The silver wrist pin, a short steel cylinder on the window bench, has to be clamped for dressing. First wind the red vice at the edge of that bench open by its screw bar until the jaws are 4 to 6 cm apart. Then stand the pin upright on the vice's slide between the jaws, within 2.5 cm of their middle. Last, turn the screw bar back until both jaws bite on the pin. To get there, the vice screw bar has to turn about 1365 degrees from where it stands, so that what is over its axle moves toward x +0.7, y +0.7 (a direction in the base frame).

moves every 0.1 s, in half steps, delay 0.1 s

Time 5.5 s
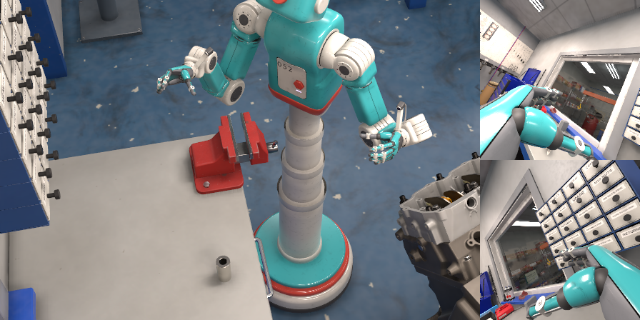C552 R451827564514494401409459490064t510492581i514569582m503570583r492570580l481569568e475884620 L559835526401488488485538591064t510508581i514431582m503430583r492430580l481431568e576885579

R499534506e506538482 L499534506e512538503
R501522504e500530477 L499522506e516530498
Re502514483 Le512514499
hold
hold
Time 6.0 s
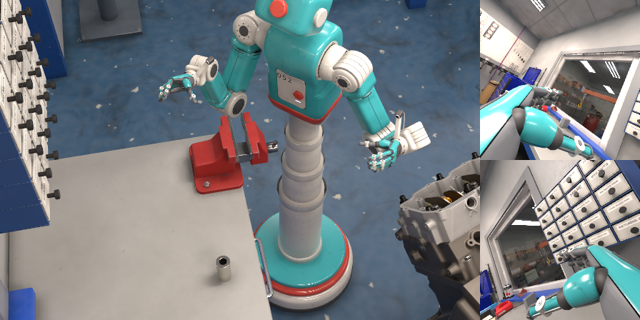C552 R451834564514494401409459490064t510492581i514569582m503570583r492570580l481569568e476893616 L559841526401488488485538591064t510508581i514431582m503430583r492430580l481431568e579894579

hold
L500500503
hold
Li499500500m500506500r500502500
Li498500500m500523495r500515499l501508503
Li497500500m501536481r501538487l503528502
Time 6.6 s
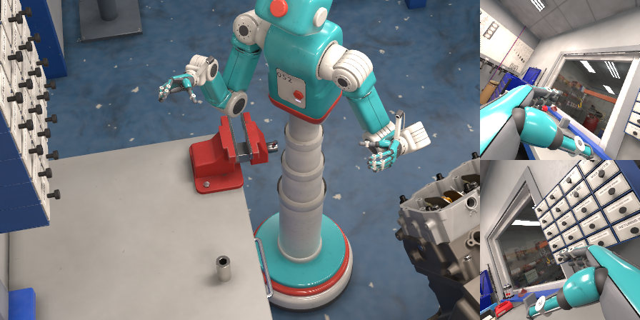C552 R451834564514494401409459490064t510492581i514569582m503570583r492570580l481569568e477893616 L559841526401488488485538591064t510508581i513431582m503435583r492432580l481432568e579893579

Li497500500m501531470r501539471l505541487
Lr501524468l503532471
Lm501504488l501513473
Lm500501495r500501491l500501484
Lm500501496r500500496l500500496
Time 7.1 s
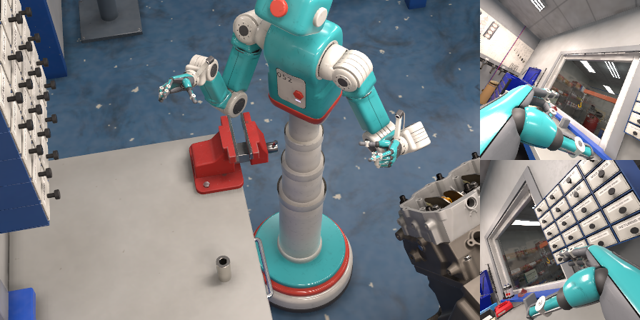C552 R451834564514494401409459490064t510492581i514569582m503570583r492570580l481569568e477893616 L559841526401488488485538591047t510508581i510431582m504471552r493474547l485475543e579893579

L497498502l501500497
L488498501498496497500l500500499
L473498498493492495500
R498498504 L452498494488488491500
L434498494483482488500
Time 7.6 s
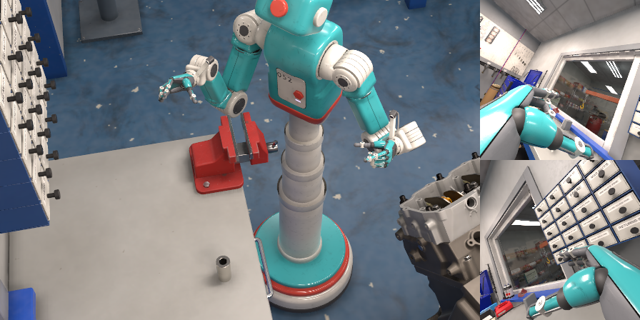C552 R451834564514494401409459490064t510492581i514569582m503570583r492570580l481569568e476893616 L554841525402491483481542589047t510508581i510431582m504472549r493474544l485475540e577894579

L422500495477478487500
L419502500473478488500
L423506505470480488500
L427510511469482489500e461514518
L435514518467484490500e488510527
